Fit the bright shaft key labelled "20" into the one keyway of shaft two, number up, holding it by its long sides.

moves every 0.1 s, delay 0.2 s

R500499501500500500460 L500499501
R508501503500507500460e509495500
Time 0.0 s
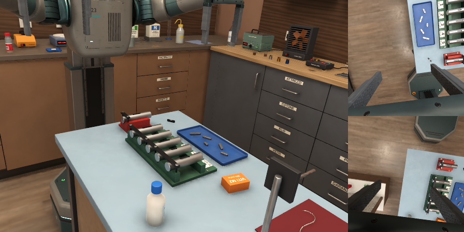C523 R431527435500600500584500555128e358496461 L544536508500600500416500445128e563490589

R521504507501517500460e516487502
R535508511502529501460e527477504
R547511514503537501460e532470508
R553515515503543500482e538468509 L500499502
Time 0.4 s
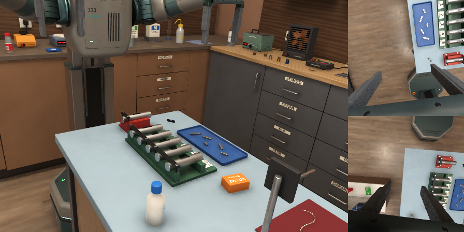C523 R433528435500600500587500550077e360495461 L544536508500600500416500445128e563489588

R554517515503546499500e540478507
R554520514503547499500e541490505
R554522514503547498500
R554524514502546498500
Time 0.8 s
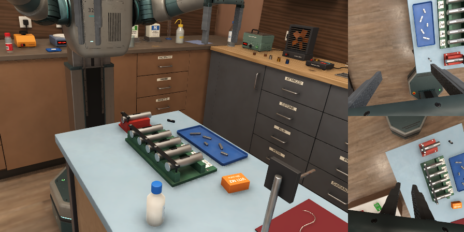C523 R451533440500600504600500502030e370485464 L545536508500600500416500445128e563490588

R554526514502546498500
R553527514502546497500
R553528514502547497500
R552530513502547496500
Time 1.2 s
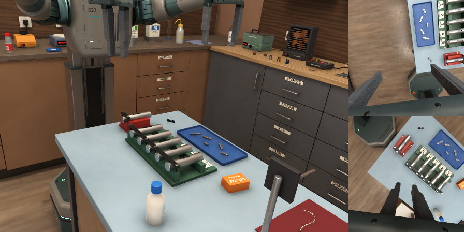C523 R468541444504600506588499453030e383485464 L544536508500600500416500445128e563489588

R551531513501547496500
R550532512501547496500
R550533512500546496500
R549535511500547496500
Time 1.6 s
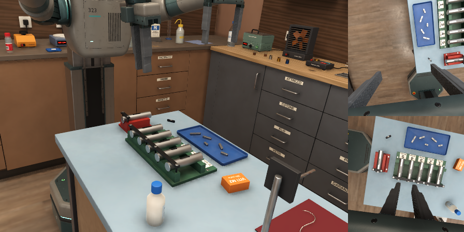C523 R485551448510599504553498415030e394489465 L545536508500600500416500445128e563489589

R548535511499547496500
R547537511499547496500
R546538510499546496500
R545539509498546496500
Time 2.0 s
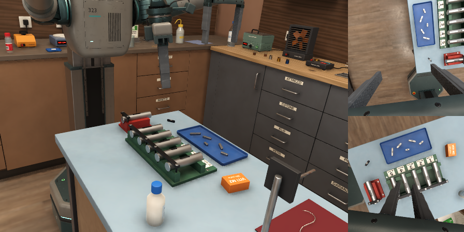C523 R499561451514599499510498401030e406492468 L545536508500600500416500445128e563489589

R544540509498546496500
R542541509497547496500
R540541508497547497500
R538543508497545497500
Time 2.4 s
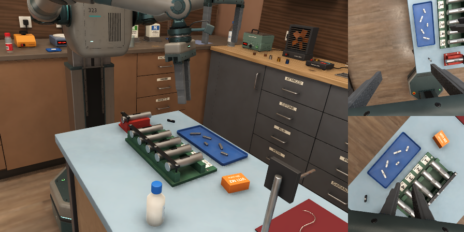C523 R516575454514598490455497411030e420497473 L545536508500600500416500445128e563489589

R536543507496541498500
R530540506496531498500
R523534505496519498500
R514523503
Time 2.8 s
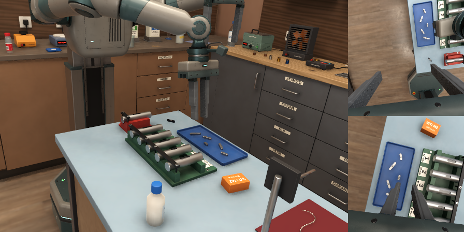C523 R529589456509598481418496442030e437505483 L545536508500600500416500445128e563489589

R506513501
hold
hold
hold
